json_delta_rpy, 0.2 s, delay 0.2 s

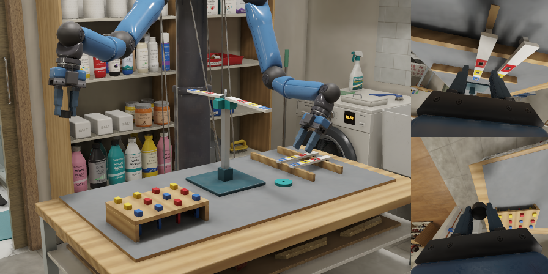R 632 -641 283, 21 -16 -97, -20 96 -20, 33. L 563 188 74, 15 -55 -82, 97 26 0, 48. Base. Camera 2213 -791 612, -91 33 -26, 35 94 0

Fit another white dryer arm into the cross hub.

{"right": {"grip": 0.23}, "left": {"position": {"x": -0.2, "y": 0.0, "z": -7.6}, "grip": 0.13}}
